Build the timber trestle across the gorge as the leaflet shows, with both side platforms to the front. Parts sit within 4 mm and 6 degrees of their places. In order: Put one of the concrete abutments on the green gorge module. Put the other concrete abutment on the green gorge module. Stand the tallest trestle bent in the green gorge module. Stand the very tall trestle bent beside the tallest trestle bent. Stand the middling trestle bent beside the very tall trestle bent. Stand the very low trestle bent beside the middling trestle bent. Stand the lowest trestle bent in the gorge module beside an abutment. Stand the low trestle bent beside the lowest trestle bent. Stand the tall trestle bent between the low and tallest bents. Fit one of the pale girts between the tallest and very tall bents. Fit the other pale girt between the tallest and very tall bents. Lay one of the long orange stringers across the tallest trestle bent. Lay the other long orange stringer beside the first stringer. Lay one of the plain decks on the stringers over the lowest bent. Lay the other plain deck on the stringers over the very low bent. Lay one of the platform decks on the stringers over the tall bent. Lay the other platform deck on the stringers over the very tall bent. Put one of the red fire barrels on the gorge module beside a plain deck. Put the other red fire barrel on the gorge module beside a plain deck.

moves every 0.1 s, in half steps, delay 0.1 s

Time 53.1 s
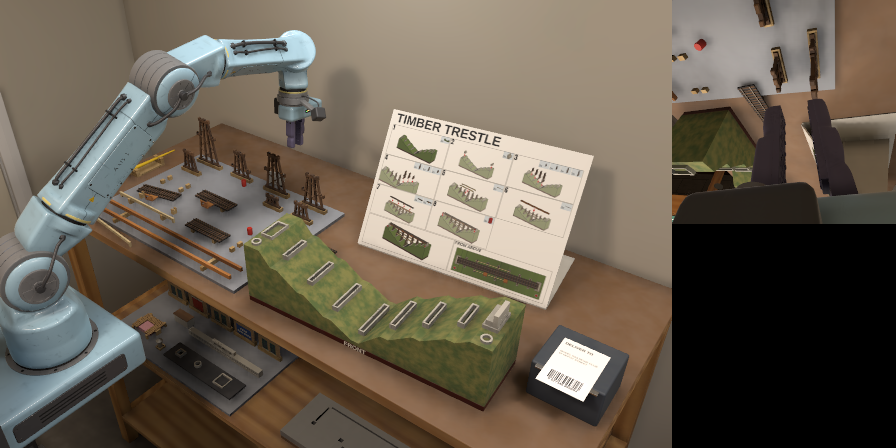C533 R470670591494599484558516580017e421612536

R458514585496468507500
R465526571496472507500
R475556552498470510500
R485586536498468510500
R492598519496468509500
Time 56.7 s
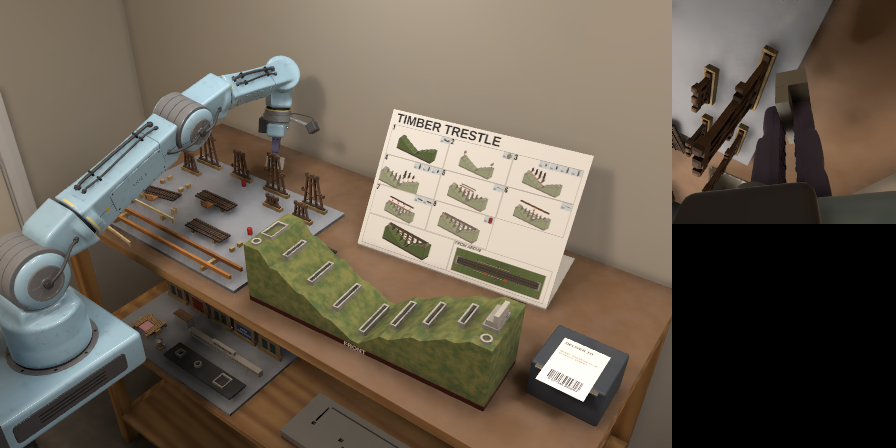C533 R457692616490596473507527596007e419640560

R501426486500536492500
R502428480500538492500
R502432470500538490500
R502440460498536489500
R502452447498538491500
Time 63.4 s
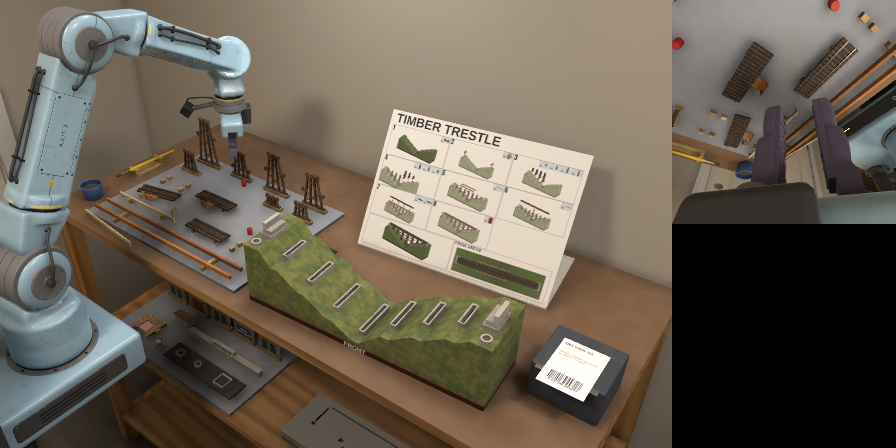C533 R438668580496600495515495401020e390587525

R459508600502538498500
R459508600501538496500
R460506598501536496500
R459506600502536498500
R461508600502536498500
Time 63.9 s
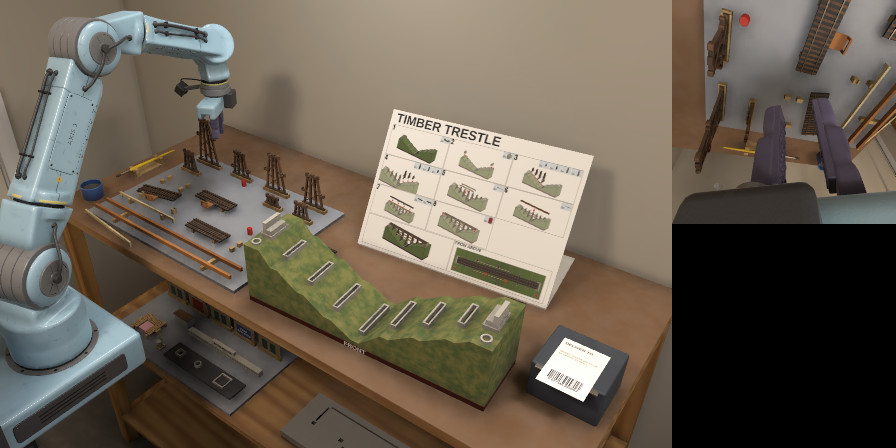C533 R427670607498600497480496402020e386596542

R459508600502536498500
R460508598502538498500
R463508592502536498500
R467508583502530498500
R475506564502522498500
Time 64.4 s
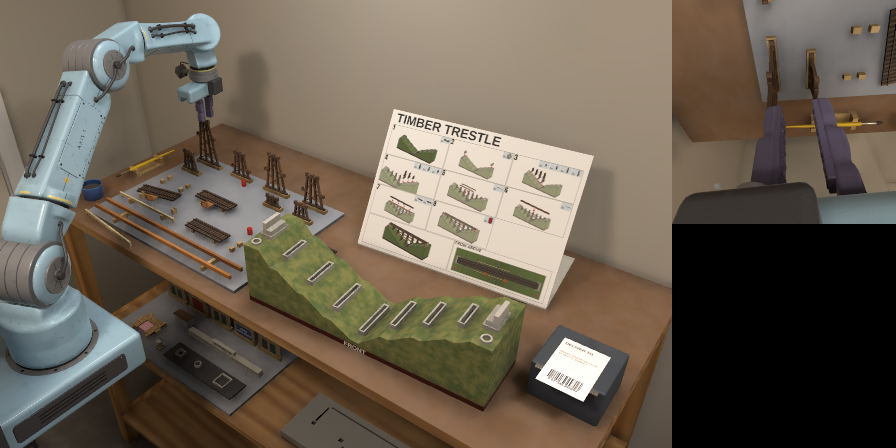C533 R416672634499600498447498415020e383613561

R486504540502514498500
R494500517
R497500505502502500500
hold
hold
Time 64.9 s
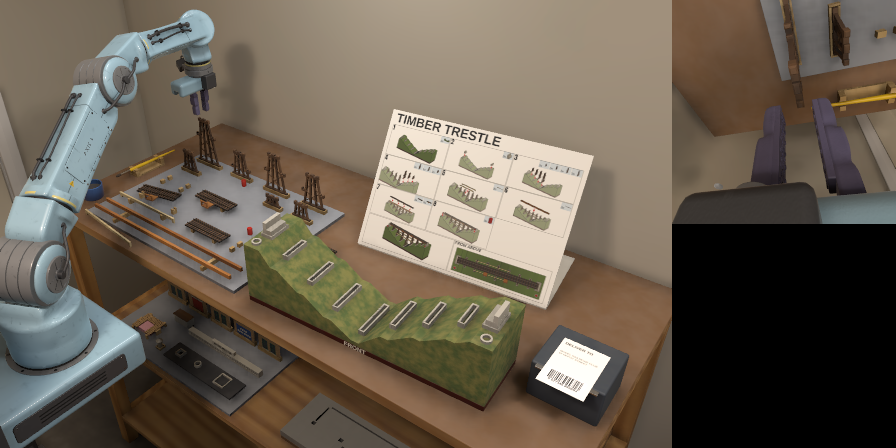C533 R412673644500600500437500422020e382622568

R503506495
R504514489
R502520488
R500524492
R501524496
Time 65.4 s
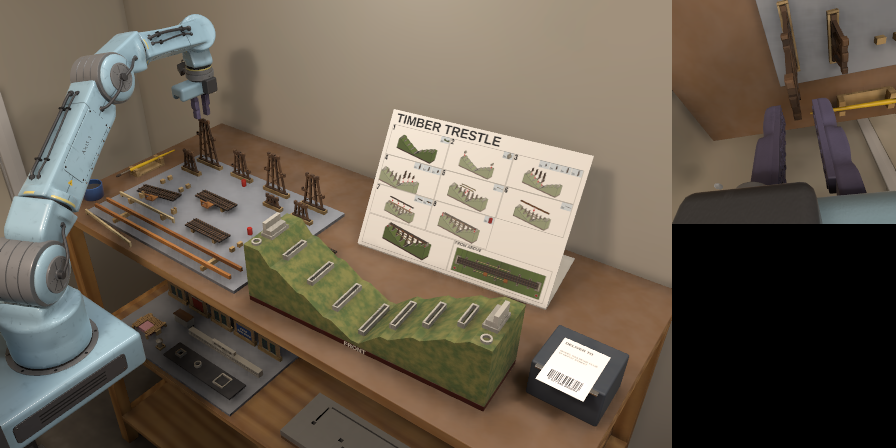C533 R412675642500600500437500422020e382620567

R500522498
R498516500
R496506497
hold
hold
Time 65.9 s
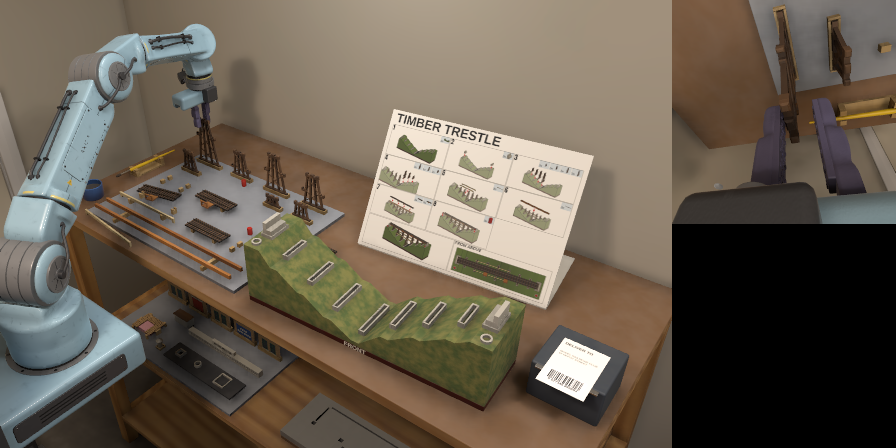C533 R412680642500600500437500422020e381619567

hold
R500500500500500500480
hold
hold
hold
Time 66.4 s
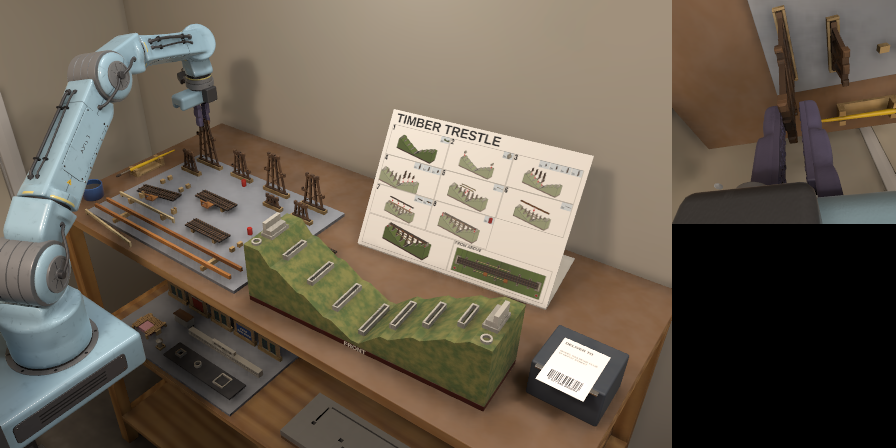C533 R412680641500600500437500422006e381619566

hold
hold
hold
hold
R500480500
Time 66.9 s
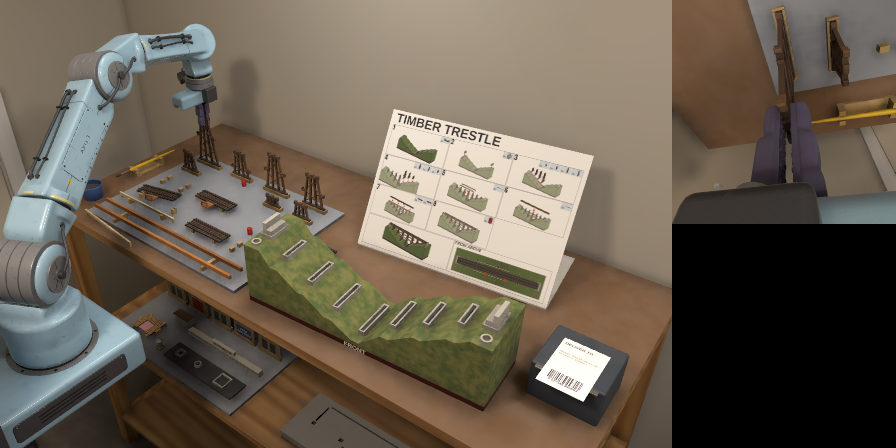C533 R412680641500600500437500422005e381619566

R502456498500498500500
R506428493500492500500
R509410486500484500500
R519404469500478500500
R530414451500476500500
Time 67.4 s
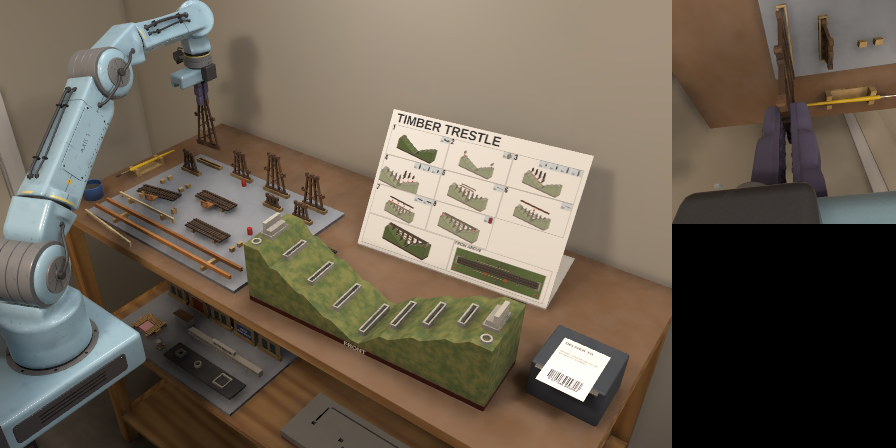C533 R413663639500600500444500417005e382617564

R542430435500476500500
R546446424500476500500
R554460415498476500500
R557474412498478500500
R557484412500478500500
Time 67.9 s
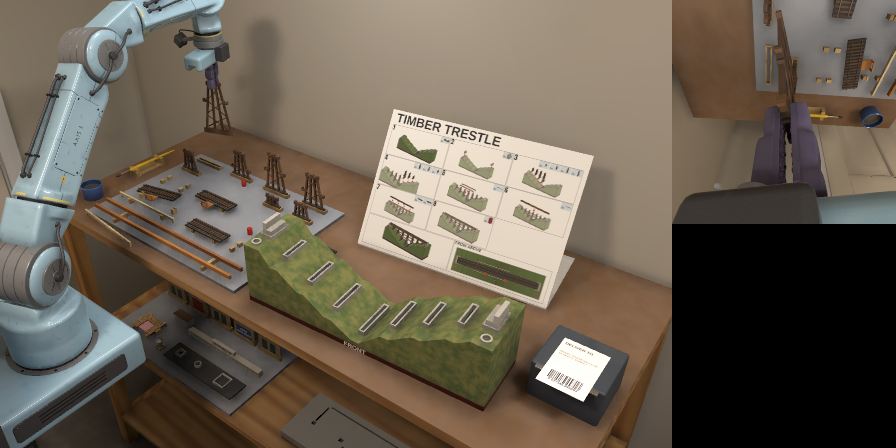C533 R426647619499600500465500406005e386602550

R557490410500476500500
R557494410498476500500
R557498412498476500500
R557498410500476498500
R557498410500478500500
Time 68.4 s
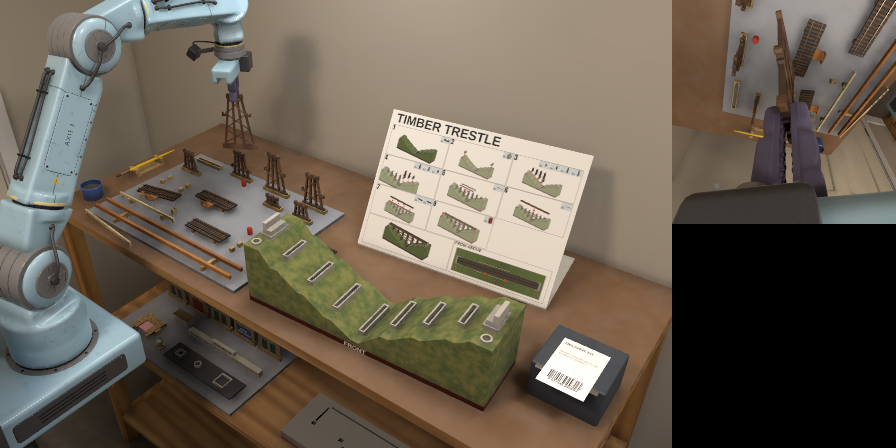C533 R444645592499600500489500401005e390590530

R558498408498478500500
R559498408498478500500
R559496408500476500500
R559498408500476500500
R557498410500476500500
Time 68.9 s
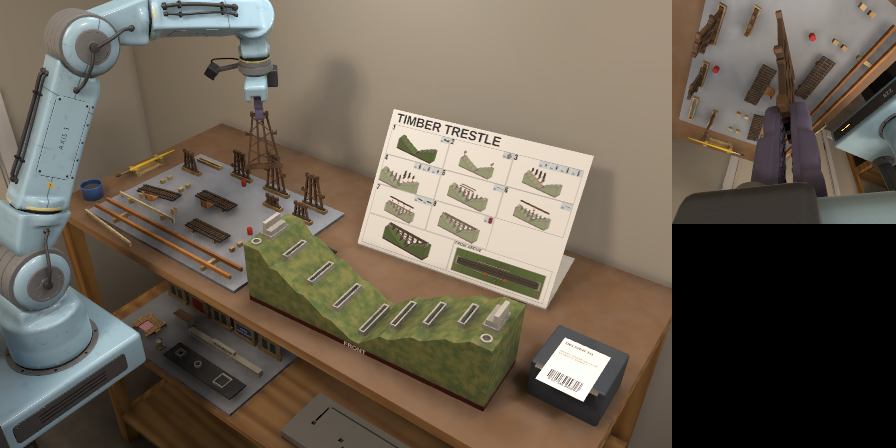C533 R458645569499600500509500400005e394586520

R557498410500476500500
R559498408498476500500
R559498408498476500500
R558498408500476500500
R557500410500478500500
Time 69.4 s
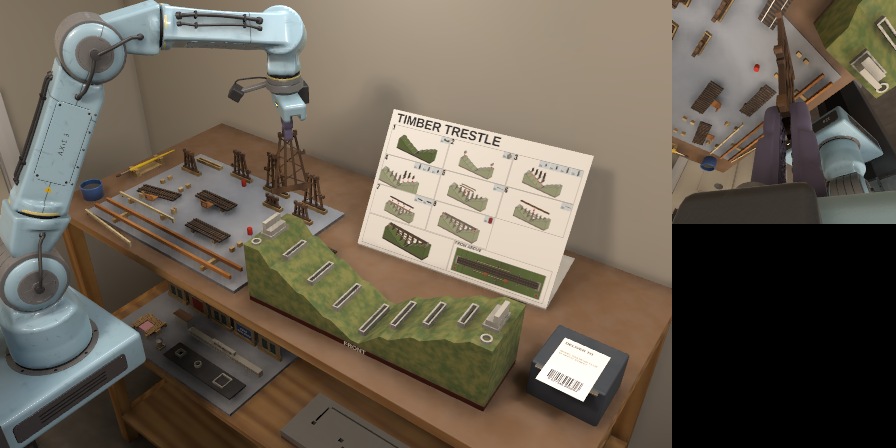C533 R474644544498600500532500405005e400585511

R558502408500478498500
R557504410500476498500
R558506408500476500500
R559510408500476500500
R559516408500476500500
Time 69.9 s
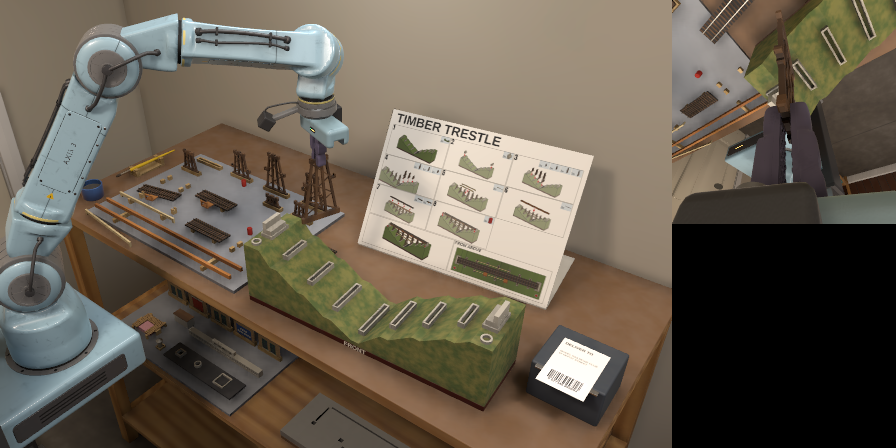C533 R490645519498600500552501415005e410588503

R555520411498476500500
R556532413498476500500
R554542415500476500500
R551554421500476500500
R545564430500478500500
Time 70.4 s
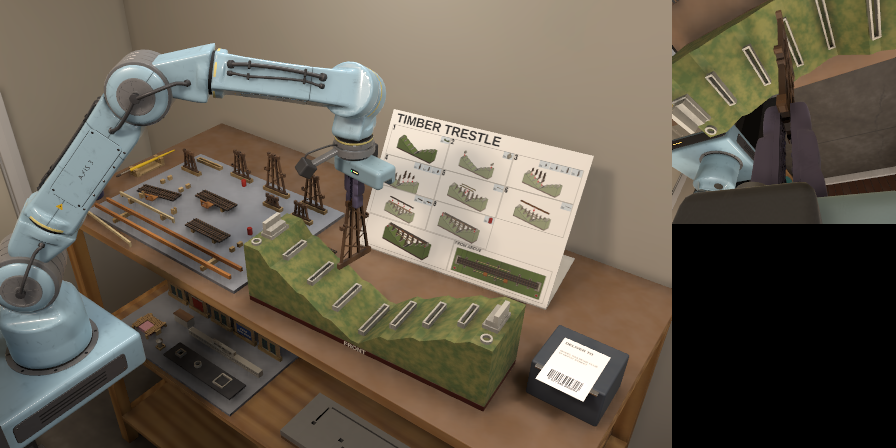C533 R506654495498600500570501429005e424596494

R535574446500478500500
R526576460500480498500
R515560478500486498500
R504540493
R500520500
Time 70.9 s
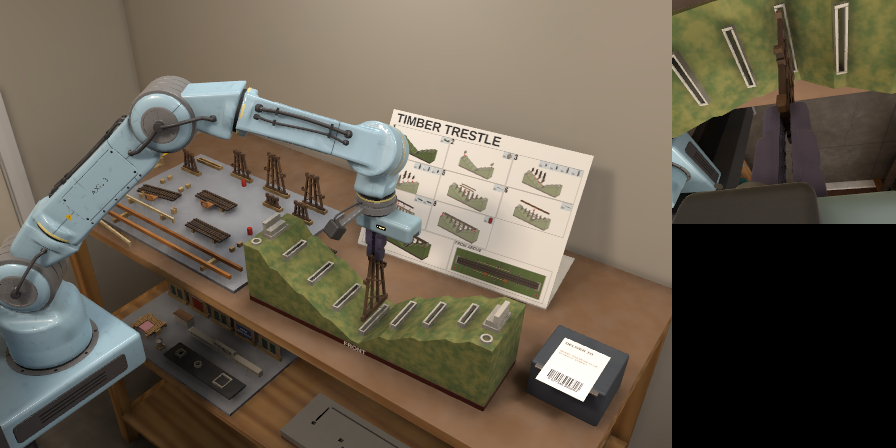C533 R513672484498600500581501442005e434604487

R500506500500500500500
R500500500
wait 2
R498504500
R498510498
R500512498
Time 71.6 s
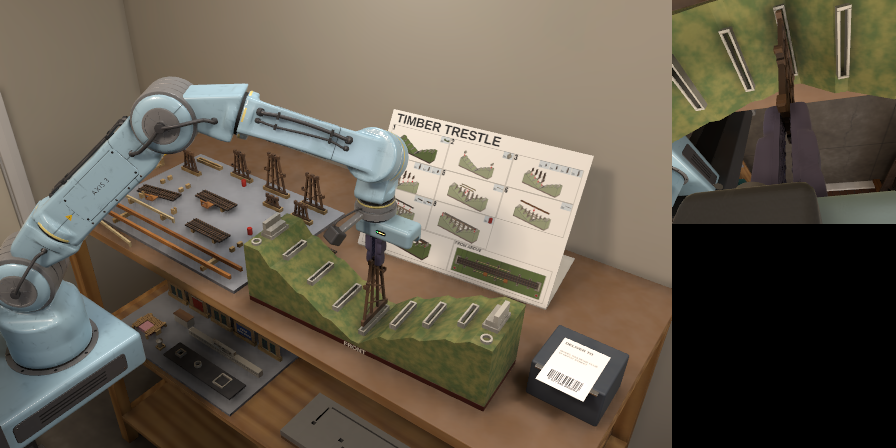C533 R513674484498600500581501442005e434604487

R500514500
R500514500
R500512500
R500508500
hold
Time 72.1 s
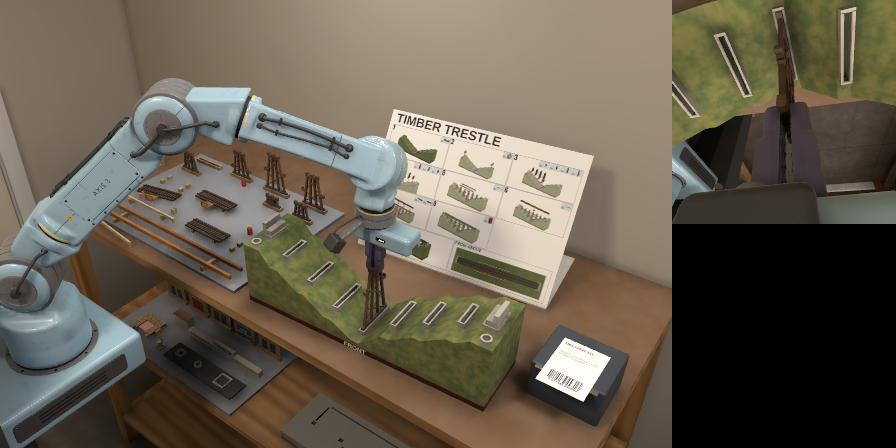C533 R513677484498600500581501442005e435605487

hold
R500500500500500500514
hold
hold
hold
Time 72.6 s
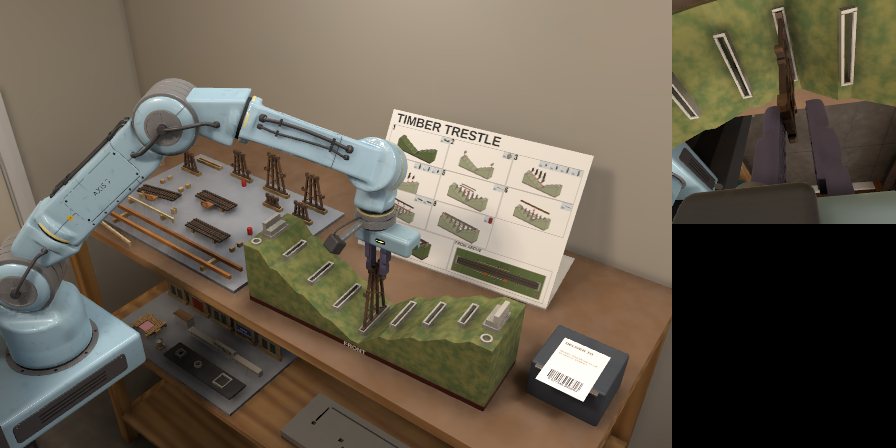C533 R513677484498600499581501442020e435605487

hold
hold
R498500502
R493500505
R493500505
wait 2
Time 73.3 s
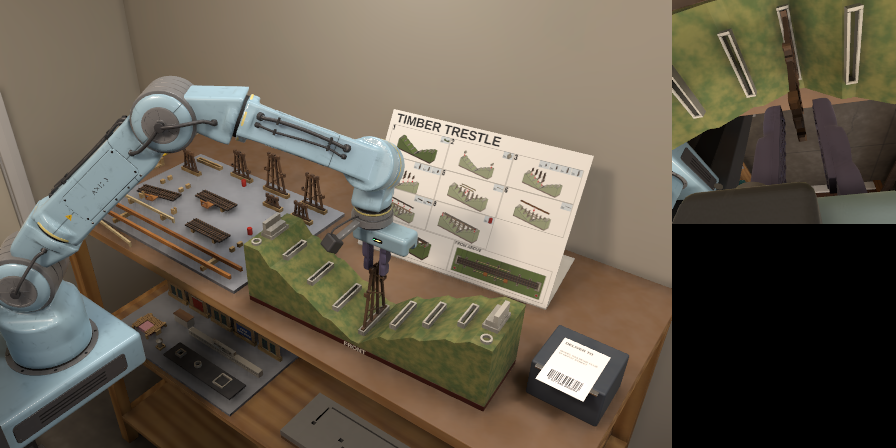C533 R512677484498600500581501442020e434604487

R499480504
R496462509500504500497
R485466536500514500500
R472480566500524500500
R464492589500532500500
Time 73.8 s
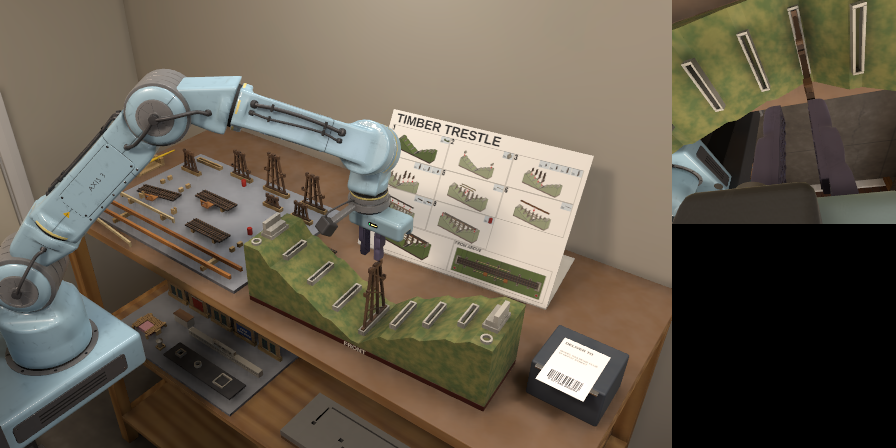C533 R509671490498600500577501436017e432602489

R458496598500538500500
R455500601500538500500
R457502603500538500500
R457504601500538500500
R457506603500540500500
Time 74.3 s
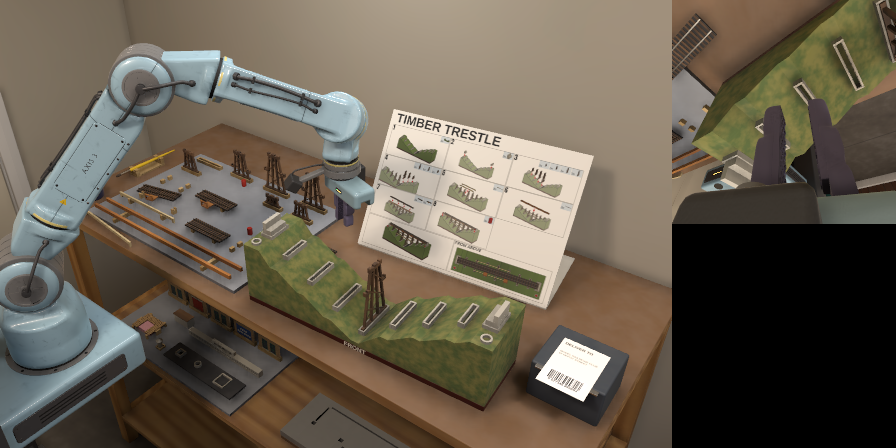C533 R498671516499600500550500413017e422596503

R454504605500540500500
R457504601500538500500
R457504601500538500500
R457504601500538500500
R457504603500538500500
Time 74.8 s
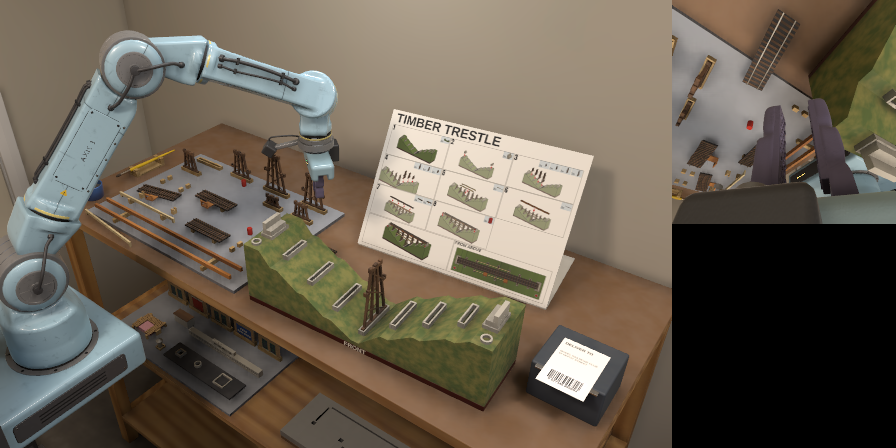C533 R485672545499600500515500401017e414595517

R457506601502538500500
R455506601502538500500
R455506601500538500500
R457506601500538500500
R457506600500540500500
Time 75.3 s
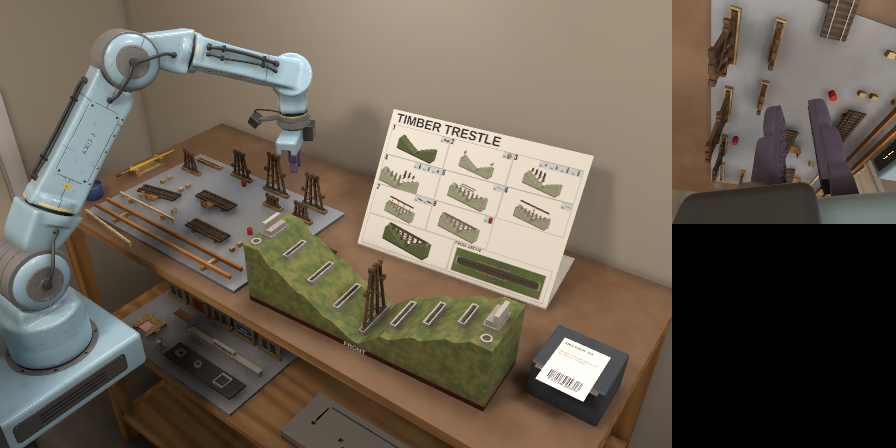C533 R473673572500600500479500402017e407598531

R457508601502540500500
R457510601502538500500
R461512594500534500500
R462514588500532500500
R473516564502526500500
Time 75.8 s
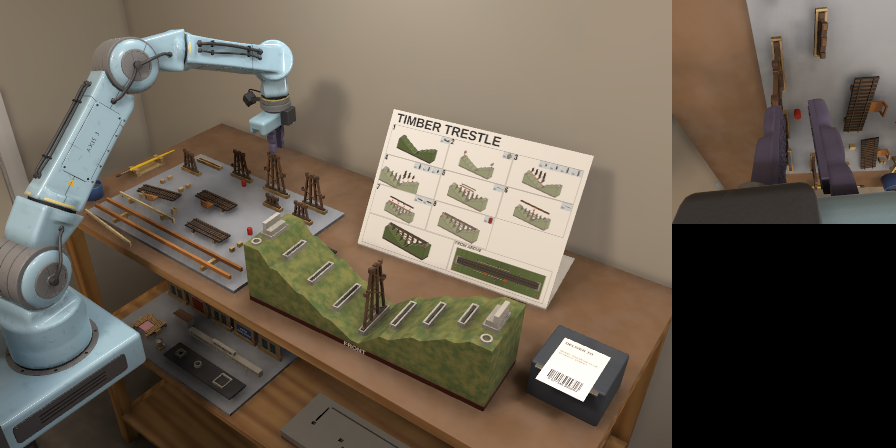C533 R462676599500600499446500416017e401606547

R484516538502518500500
R493508515
R497502505
hold
hold
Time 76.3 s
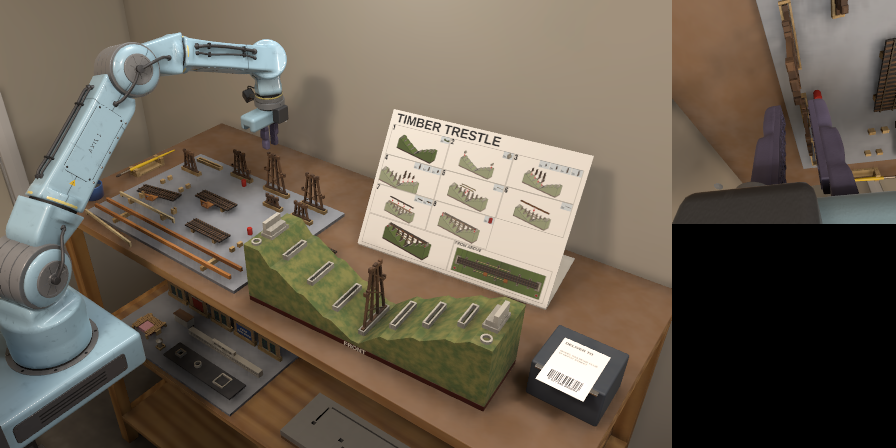C533 R458678607500600500437500422017e399611553

R503508495
R506518489
R506522489
R502524492
R500524498
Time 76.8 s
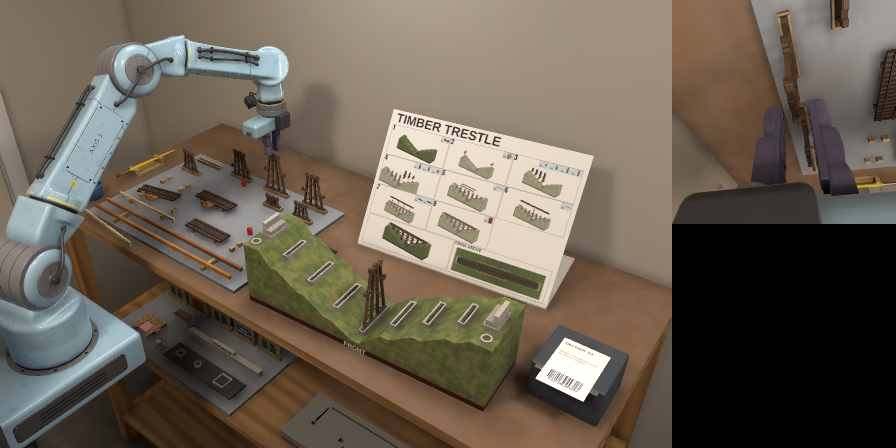C533 R459683605500600500438500422017e400611553

R500524500
R498516498
R497506495
hold
hold
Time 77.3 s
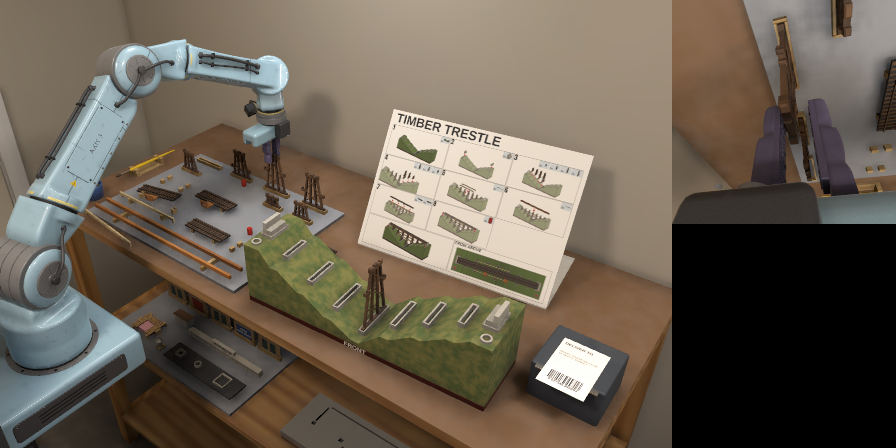C533 R459686604500600500438500422017e400612553

R500500500500502500483
hold
hold
hold
hold
hold
